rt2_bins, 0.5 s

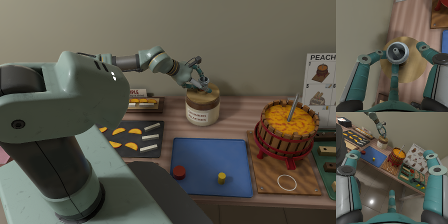R 341 -316 1215, 47 82 -33, 84 -52 -11, 142, tips 0 -82 147, 71 41 147, -71 41 147. L 609 397 958, 71 -17 -69, -19 -98 5, 53, tips 0 67 146, 17 -3 145, -19 -1 144. Base. Camera 38 -217 1606, 39 60 -70, 79 -60 -7

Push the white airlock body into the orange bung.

0 128 127 128 128 128 128 0 128 128 128 128 128 128 128 128 128 128 127 128 128 128 128 185 128 126 128 116 118 131 140 118 129 128 128 128
